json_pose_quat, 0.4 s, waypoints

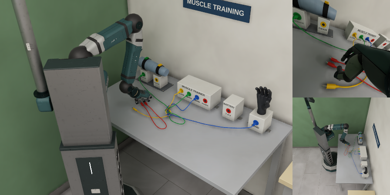R 333 -263 37, 29 10 -95, 33 -94 0, 11, tips 17 29 106, 17 66 108, 6 43 74. Base. Camera -1363 -349 1228, 83 3 -56, 0 -100 -6
{"arm": {"position": [0.333, -0.263, 0.037], "rotation": [0.026, -0.974, -0.165, -0.155], "gripper": 0.011, "thumb": [0.017, 0.029, 0.106], "index": [0.017, 0.066, 0.108], "middle": [0.006, 0.043, 0.074]}, "base": [0.000, 0.000, 0.000]}

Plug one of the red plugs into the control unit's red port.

{"arm": {"position": [0.349, -0.255, 0.006], "rotation": [0.030, -0.970, -0.186, -0.154], "thumb": [0.017, 0.028, 0.106], "middle": [0.006, 0.044, 0.073]}}
